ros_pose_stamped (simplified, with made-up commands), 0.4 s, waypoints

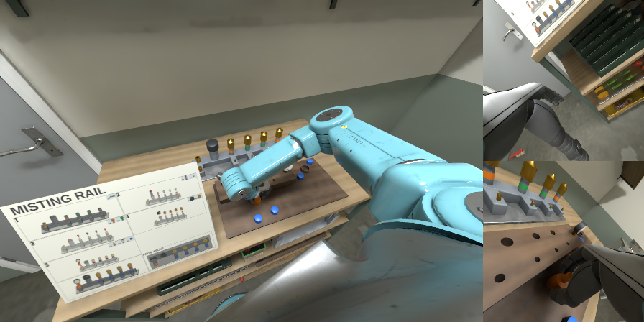R 375 -258 888, 0 0 -100, 12 -99 0, 30, tips 15 24 124, 24 69 125, 7 69 125. L 150 400 754, 0 0 -100, -100 0 0, 96, tips 15 12 123, 21 -106 124, 4 -106 125. Base. Head -30 46. Camera 117 -40 1433, 61 -35 -71, -50 -87 0
right_pose: {position: {x: 0.3754, y: -0.2581, z: 0.8879}, orientation: {x: 0.998, y: 0.061, z: 0.000, w: 0.001}}
right_gripper: {position: 0.0302}
right_thumb: {thumb_x: 0.0153, thumb_y: 0.0238, thumb_z: 0.1236}
right_index: {index_x: 0.0236, index_y: 0.0689, index_z: 0.1251}
right_middle: {middle_x: 0.0067, middle_y: 0.0691, middle_z: 0.1249}
left_pose: {position: {x: 0.1497, y: 0.3996, z: 0.7537}, orientation: {x: -0.707, y: 0.707, z: 0.000, w: 0.000}}
left_gripper: {position: 0.0960}
left_thumb: {thumb_x: 0.0152, thumb_y: 0.0120, thumb_z: 0.1231}
left_index: {index_x: 0.0212, index_y: -0.1057, index_z: 0.1242}
left_middle: {middle_x: 0.0041, middle_y: -0.1062, middle_z: 0.1253}
base: {forward: 0.0000, left: 0.0000, turn_left: 0.000}
head: {pan: -0.520, tilt: 0.794}

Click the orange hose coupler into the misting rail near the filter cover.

right_pose: {position: {x: 0.3760, y: -0.2572, z: 0.8949}, orientation: {x: 0.998, y: 0.067, z: 0.000, w: 0.001}}
right_gripper: {position: 0.0223}
right_thumb: {thumb_x: 0.0153, thumb_y: 0.0254, thumb_z: 0.1236}
right_index: {index_x: 0.0236, index_y: 0.0625, index_z: 0.1252}
right_middle: {middle_x: 0.0067, middle_y: 0.0638, middle_z: 0.1249}
base: {forward: 0.0000, left: -0.0001, turn_left: 0.000}
